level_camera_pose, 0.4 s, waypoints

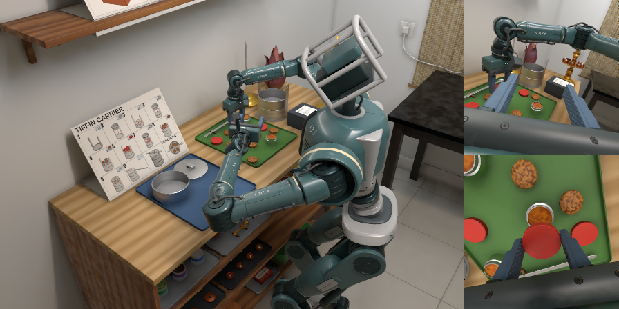R -7 961 1628, 0 100 0, -74 0 -67, 53. L 51 801 1381, 28 0 96, 96 -1 -28, 68. Base. Camera 1050, -1 57 82, 100 3 0
R498740657500600500426500433053 L513700595528500596596499472068 B500500500

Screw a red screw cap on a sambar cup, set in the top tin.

R498740656500600500429500430043
